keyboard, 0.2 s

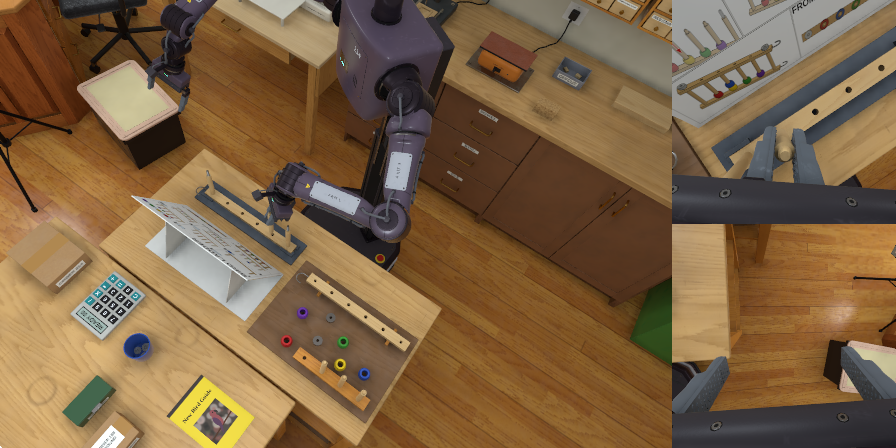R -439 1214 1084, -33 94 -10, -83 -23 51, 110. L -89 1329 715, -33 94 -10, -29 0 96, 15. Base. Camera 2326, 8 88 47, 100 -9 0

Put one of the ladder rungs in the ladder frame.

L> d1 f7 w1 x15
